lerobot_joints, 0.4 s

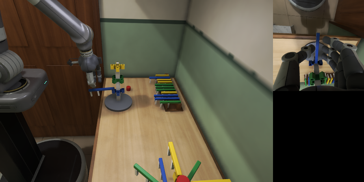R joints 8 2 19 135 -3 45 -100, 423 101 164, 7 12 -99, -5 99 12, 19, tips 0 -22 176, 30 20 178, 0 20 178, -30 20 178. Torso joints 725. Base. Camera 594 -698 675, 7 81 -58, 100 -6 4
{"j1.pos": 7.8, "j2.pos": 1.8, "j3.pos": 19.1, "j4.pos": 134.8, "j5.pos": -2.7, "j6.pos": 44.9, "j7.pos": -99.9, "grip.pos": 13, "thumb_x.pos": 0.0, "thumb_y.pos": -22.4, "thumb_z.pos": 175.8, "index_x.pos": 30.3, "index_y.pos": 20.0, "index_z.pos": 178.3, "middle_x.pos": 0.0, "middle_y.pos": 20.3, "middle_z.pos": 177.8, "ring_x.pos": -30.3, "ring_y.pos": 20.1, "ring_z.pos": 177.9, "t1.pos": 724.9, "forward.pos": 0.0, "left.pos": 0.0, "turn_left.pos": 0.0}

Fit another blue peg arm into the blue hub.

{"j1.pos": 2.7, "j2.pos": 8.6, "j3.pos": 22.0, "j4.pos": 123.7, "j5.pos": -11.1, "j6.pos": 50.8, "j7.pos": -92.9, "grip.pos": 5, "thumb_x.pos": 0.0, "thumb_y.pos": -11.2, "thumb_z.pos": 172.4, "index_x.pos": 30.3, "index_y.pos": 12.6, "index_z.pos": 176.9, "middle_x.pos": 0.0, "middle_y.pos": 14.3, "middle_z.pos": 176.7, "ring_x.pos": -30.3, "ring_y.pos": 14.2, "ring_z.pos": 176.7, "t1.pos": 724.8, "forward.pos": 0.2, "left.pos": 0.0, "turn_left.pos": 0.0}
